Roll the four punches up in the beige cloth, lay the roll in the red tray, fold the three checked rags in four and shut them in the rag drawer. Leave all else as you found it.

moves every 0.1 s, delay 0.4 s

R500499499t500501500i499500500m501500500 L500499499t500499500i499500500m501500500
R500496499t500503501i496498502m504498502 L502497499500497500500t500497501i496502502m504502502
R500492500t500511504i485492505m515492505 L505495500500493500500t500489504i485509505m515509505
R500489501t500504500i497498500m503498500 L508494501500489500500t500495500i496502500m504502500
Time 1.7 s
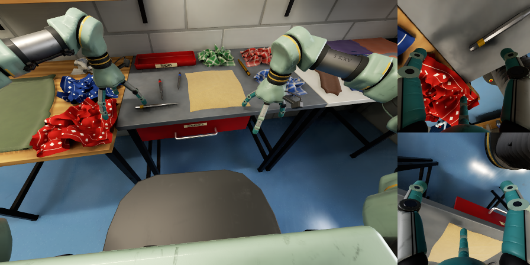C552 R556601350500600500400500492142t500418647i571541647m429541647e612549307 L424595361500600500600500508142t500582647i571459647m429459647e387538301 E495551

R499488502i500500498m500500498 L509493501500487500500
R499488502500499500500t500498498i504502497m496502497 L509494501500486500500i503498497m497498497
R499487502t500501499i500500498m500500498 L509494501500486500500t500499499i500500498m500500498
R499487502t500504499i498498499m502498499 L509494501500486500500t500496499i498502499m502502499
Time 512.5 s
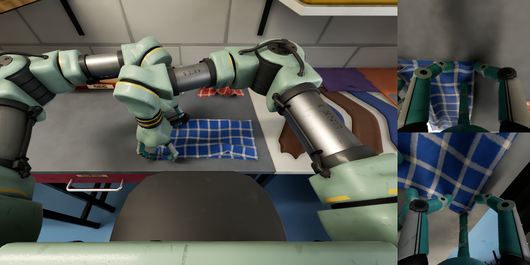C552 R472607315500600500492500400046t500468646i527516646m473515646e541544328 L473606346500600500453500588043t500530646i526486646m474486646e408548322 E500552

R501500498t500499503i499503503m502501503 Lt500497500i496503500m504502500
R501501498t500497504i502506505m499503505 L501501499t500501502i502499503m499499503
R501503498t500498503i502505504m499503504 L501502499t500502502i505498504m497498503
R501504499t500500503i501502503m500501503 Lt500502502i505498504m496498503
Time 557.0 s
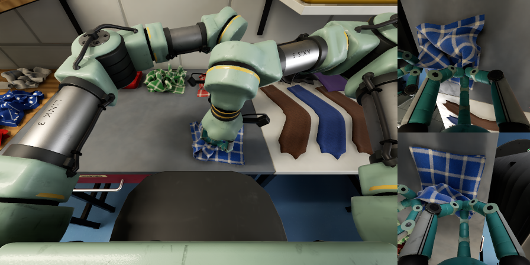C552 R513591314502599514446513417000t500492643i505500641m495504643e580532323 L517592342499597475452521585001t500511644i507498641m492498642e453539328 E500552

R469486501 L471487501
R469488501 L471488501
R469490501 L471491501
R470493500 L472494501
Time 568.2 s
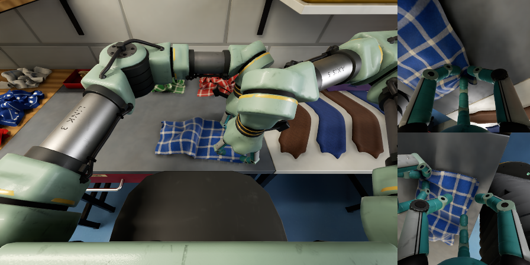C552 R528597311501598522467521408050t500467647i528516647m472517647e593534319 L534606341500600500514500599018t500518645i515492644m486492644e465545328 E500552

L499504498t500484493i483510491m515510492
L499503498t500481491i479512488m519512488
Li485508491m515509491
L499500499t500489495i486507492m513507492
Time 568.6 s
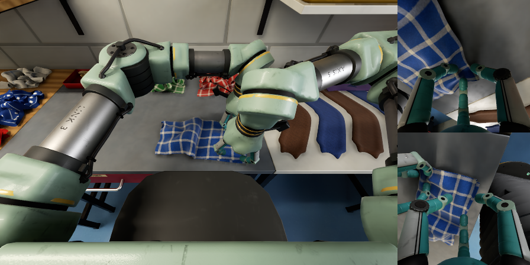C552 R528597311501598522467521408050t500467647i528516647m472517647e593534318 L534606341500600500514500599024t500522646i517490645m485490645e465545328 E500552

L499501499t500491496i488506494m511506494
L499502499t500492497i489505495m509505495
Lt500494498i492503497m507504497
L499503499t500496499i494502498m505502498
Lt500498500i497501500m503501500
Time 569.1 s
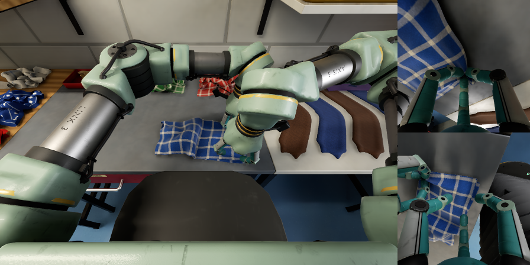C552 R527591307501598522467521408050t500467647i528516647m472517647e592529315 L533602337500600500514500599003t500511642i509496641m493496641e464540323 E500552

Lt500500501i499500501m500500501
Lt500496499i494502498m505502499
Lt500495498i492503497m506504497
L499503499t500488494i485508491m514508491
Lt500485491i481510487m518510487
Lt500480488i476513482m523513482
Lt500479487i475513480m524514481
hold
Li474514480
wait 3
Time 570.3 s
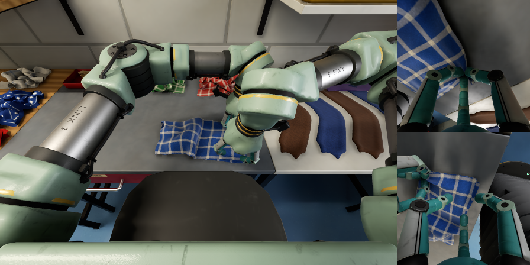C551 R527591307501598522467521408050t500467647i528516647m472517647e592529315 L533602337500600500514500599002t500510644i508497642m493496642e464540324 E500552

hold
hold
L499502498
hold
Lm524514480
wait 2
R500502502498500500500 L499498499493500498500
R501505505495500500500 L499495500486500496500
R502508507492500500500 L499493501482500495500
R501509508491500500500 L499492501482501494500t500479486
R501509506491500500500 L499493500485501495500
R500509505492500500500 L499494500488500496500
R500509503493500500500 L499496500492500497500
